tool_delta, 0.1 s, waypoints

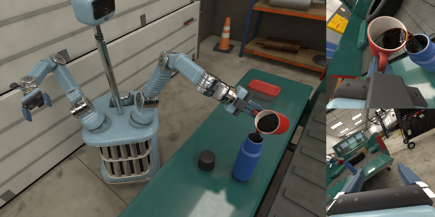R -586 579 639, 57 7 -82, -79 32 -52, 94. L 323 530 516, 85 43 -30, -51 81 -29, 18. Camera 815, -4 68 73, 100 6 0

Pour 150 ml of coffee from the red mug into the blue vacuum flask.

R500499500500500500500 L498497502506501505482
